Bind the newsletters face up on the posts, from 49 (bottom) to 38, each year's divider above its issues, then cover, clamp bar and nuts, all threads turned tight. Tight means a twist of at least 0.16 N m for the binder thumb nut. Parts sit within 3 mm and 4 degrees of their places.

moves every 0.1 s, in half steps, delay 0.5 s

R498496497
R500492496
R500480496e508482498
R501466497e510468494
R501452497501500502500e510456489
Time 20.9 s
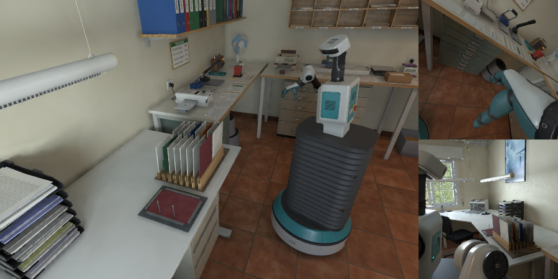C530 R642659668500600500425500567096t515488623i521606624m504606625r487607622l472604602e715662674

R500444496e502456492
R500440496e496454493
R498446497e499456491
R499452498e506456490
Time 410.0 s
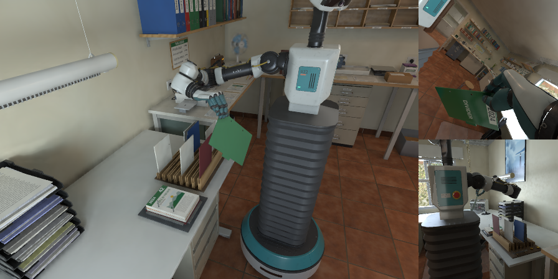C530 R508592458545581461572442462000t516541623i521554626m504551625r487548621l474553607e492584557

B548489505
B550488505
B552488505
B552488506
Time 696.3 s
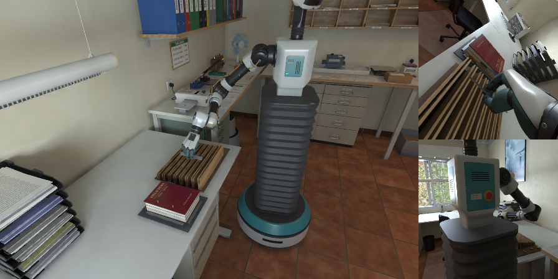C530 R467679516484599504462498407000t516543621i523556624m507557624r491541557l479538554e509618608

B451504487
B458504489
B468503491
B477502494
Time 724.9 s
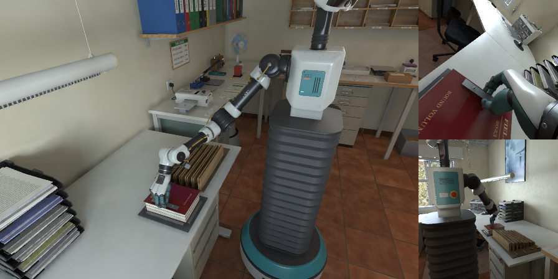C530 R441690438499600497466497406014t515533623i523562625m506561625r490541557l479539553e511622508

Rt500504499i500498499m500498499
R504496502t500501500i500501500m500500501
R504494502t500498500i500502500m500502500
Rt500495500i500504500m500504500
hold
Ri500504500m500505500r500500502l500500501
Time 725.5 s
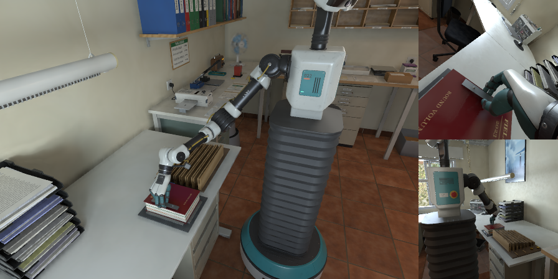C530 R441690438499600497466497406014t515532623i523561625m506561624r490541557l479538554e511622508

Rt500498501r500500504l500500503
Rt500496501i500504500m500505500r500499503
R503490501r500499506
R503484501l501500502
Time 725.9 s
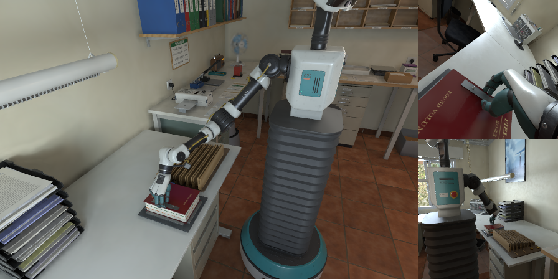C530 R441690438499600498466497406020t515529623i523565625m506564625r490541557l479538554e511622508

R500472507r500501503
R497464518502500499500r500500502l500501501
R488460539505500497500r500500501l500501501
R483466561509502492500
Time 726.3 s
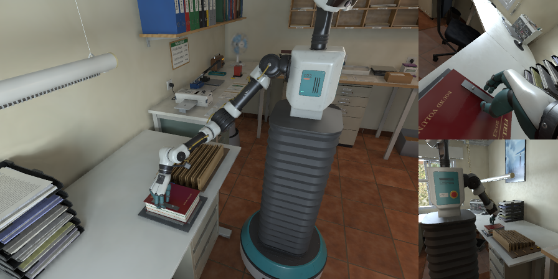C530 R441690438499600497466497406029t515525624i523569625m506569625r490540561l478538557e511622508

R472474586513502490500
R467480605514502489500
R462480617514502489500
R463480622514502489500
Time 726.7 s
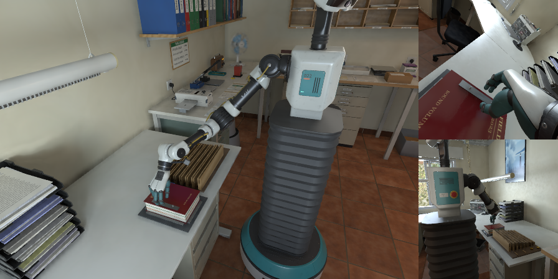C530 R440685440499600498466498406032t515524624i523570625m506571625r491540565l479538558e510621512

R464480621514502492500
R463480622514502492500
R464480621512502493500
R463480622509502495500
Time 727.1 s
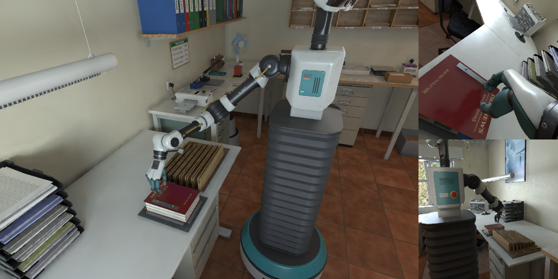C530 R434681458505600507465508407032t515523624i523570625m506571625r491540566l479539559e504616521

R470482611507502496500
R476480593
R485480569503502498500
R493484544
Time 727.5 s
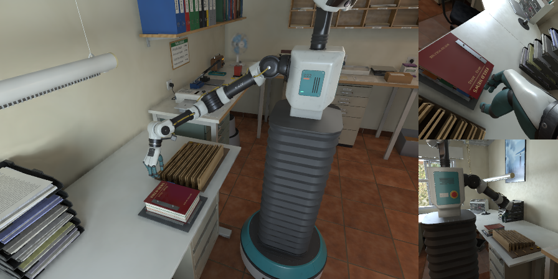C530 R427678483511598516464519409032t515523624i523570625m506571625r491540566l479539559e498607532

R502490522
hold
R505494501
hold
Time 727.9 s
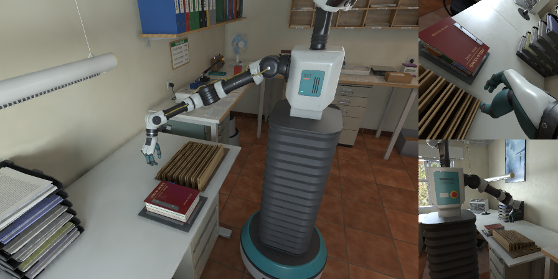C530 R420675503514597519464523410032t515523624i523570625m506571625r491540566l479539559e495598537

hold
B500499496
B498495485
B496489469
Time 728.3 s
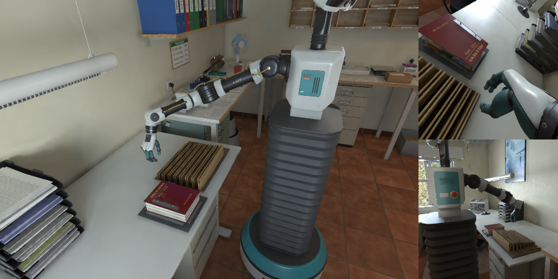C530 R419674508515597520463524410032t515523624i523570625m506571625r491540566l479539559e494596538

B495484454
B494480442
B492477432
B491476429
B491476428
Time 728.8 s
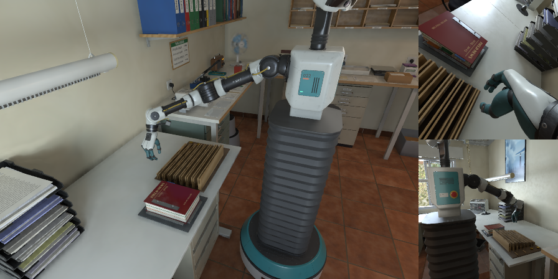C530 R419673513515597520461524411032t515523624i523570625m506571625r491540566l479539559e494596540

B491477431
B492480439
B494484452
B496489466
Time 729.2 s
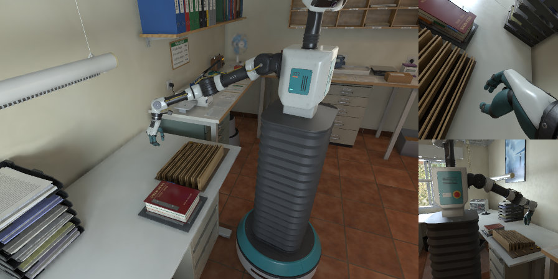C530 R416674553519597517446524419032t515523624i523570625m506571625r491540566l479539559e495596563

B498494483
hold
hold
hold
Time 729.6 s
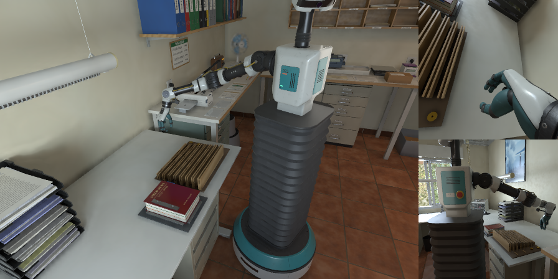C530 R422674596521597512432524431032t515523624i523570625m506571625r491540566l479539559e502596592

hold
hold
hold
hold
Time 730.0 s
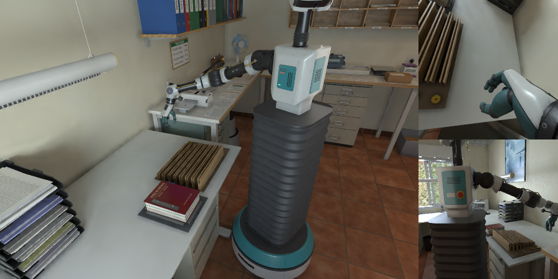C530 R425674606522597512429524434032t515523624i523570625m506571625r491540566l479539559e505596602

hold
R510498494500496500500
R517504493499490503500
R525514492498480504500
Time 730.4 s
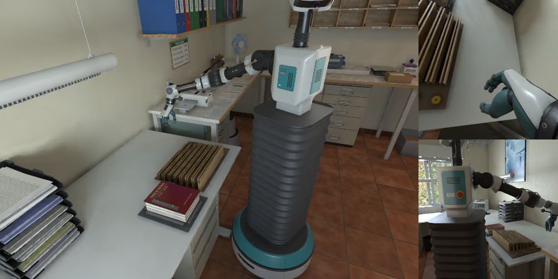C530 R425674606522597512429524434032t515523624i523570625m506571625r491540566l479539559e505596601

R534520491496472505500
R546528487492464507500
R554530485492460510500
R562532482490458511500
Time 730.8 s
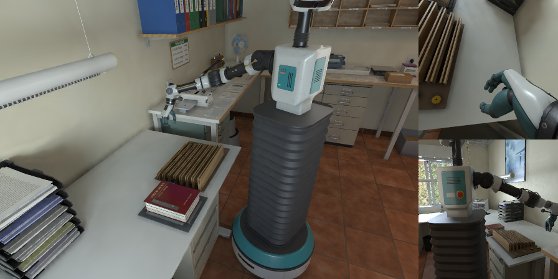C530 R425674605522597512430524433032t515523624i523570625m506571625r491540566l479539559e505596601

R568532481489458509500
R575532481488458507500
R577532480486460508500
R575528481486464508500
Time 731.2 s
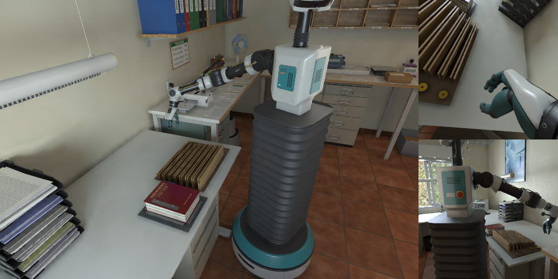C530 R431680604515598512444519419032t515523624i523570625m506571625r491540566l479539559e508596604

R567522484488470507500
R553512487491480505500
R538506489493486504500
R519500493
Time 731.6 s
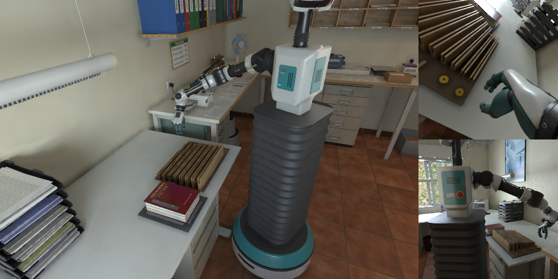C530 R444687600506599508468510406032t515523624i523570625m506571625r491540566l479539559e513595611

hold
hold
hold
R503496498
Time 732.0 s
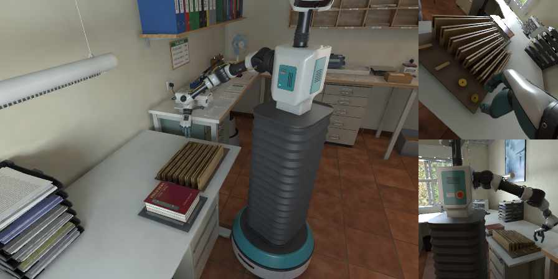C530 R455692597500600501486501401032t515523624i523570625m506571625r491540566l479539559e516592615

hold
hold
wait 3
R501496495
hold
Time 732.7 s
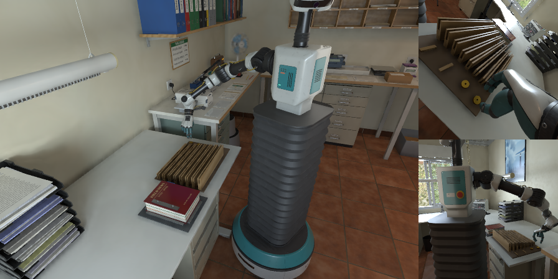C530 R457692597500600500488500401032t515523624i523570625m506571625r491540566l479539559e517592616

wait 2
R500500500
R498508501
R498520501
R498528501
R500534500
R502534499
